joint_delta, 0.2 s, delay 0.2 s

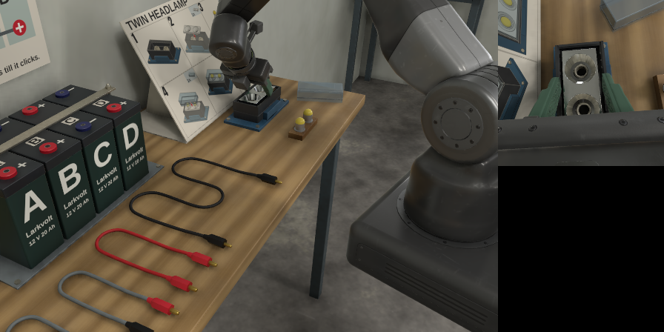R joints 10 57 74 125 -46 105, 632 -194 69, 16 -62 -77, -97 -24 0, 53. Torso joints 476. Base. Camera -95 657 585, 55 -62 -56, -75 -66 0

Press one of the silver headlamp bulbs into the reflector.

R503474517506500484500
